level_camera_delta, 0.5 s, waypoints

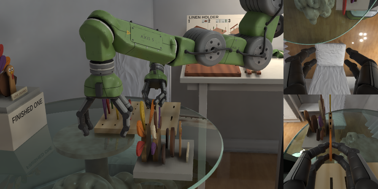R 27 513 1386, -13 62 -77, -99 -1 16, 0, tips 18 -8 146, 18 8 146, -18 8 146, -18 -8 146. L -105 392 888, 0 100 0, 99 0 -15, 79, tips 18 48 147, 18 -47 147, -18 -47 147, -18 47 147. Base. Camera 651, -1 32 95, 100 3 0

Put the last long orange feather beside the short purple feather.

R499502496499500499499t500513494i500482491m500482491r500519491 L500500500500500500501t500499500i500499500m500500500r500500500 B500500500
